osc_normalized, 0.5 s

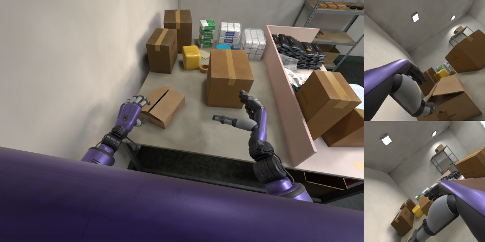R 694 -128 420, 64 75 -15, 77 -61 18, 168, tips 26 -18 216, 37 182 218, 7 183 219, -22 184 213, -49 181 180. L 795 394 168, 76 -11 -64, -64 9 -77, 91, tips 27 -23 218, 37 -140 219, 7 -141 219, -22 -142 213, -48 -145 191. Camera 110 14 992, 61 11 -78, 18 -98 0

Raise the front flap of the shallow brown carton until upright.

[0.000, 0.000, 0.000, 0.000, 0.000, 0.000, -1.00, 0.000, 0.000, 0.000, 0.000, 0.000, 0.000, 0.000, 0.000, 0.000, 0.000, 0.000, 0.000, 0.000, 0.000, 0.000, 0.293, -0.134, -0.066, 0.000, 0.000, 0.000, -0.09, 0.000, 0.000, 0.000, 0.000, 0.000, 0.000, 0.000, 0.000, 0.000, 0.000, 0.000, 0.000, 0.000, 0.000, 0.000]
